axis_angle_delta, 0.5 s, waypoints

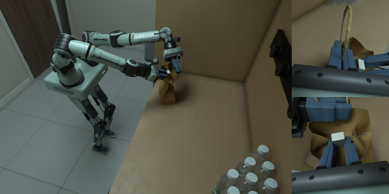R 585 -125 166, 71 56 -44, 52 -83 -22, 22. L 646 -118 204, 50 -72 -48, -84 -53 -7, 6. Camera 725 -972 801, -21 70 -68, 96 29 0

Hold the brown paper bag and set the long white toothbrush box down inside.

right position: 0.1 0.1 -0.3; rotation: 0.00 0.00 -1.00 0.5; gripper: 4.0
left position: 0.0 0.0 0.0; gripper: 0.0
